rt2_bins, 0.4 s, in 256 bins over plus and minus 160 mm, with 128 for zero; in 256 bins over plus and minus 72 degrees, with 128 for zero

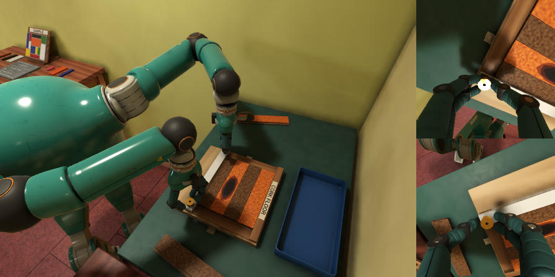R 358 278 42, 0 -2 -100, -26 97 -2, 28, tips 0 -23 146, 12 22 147, -12 22 147. L 236 473 40, -1 0 -100, 83 -56 0, 15, tips 0 17 146, 12 -16 146, -12 -15 146. Base. Camera 700 172 585, -66 34 -68, 49 87 -5

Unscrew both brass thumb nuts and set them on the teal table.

0 127 128 128 129 126 38 200 128 128 128 128 128 128 128 128 128 128 128 128 128 128 128 254 128 128 128 128 128 128 128 128 128 128 128 128
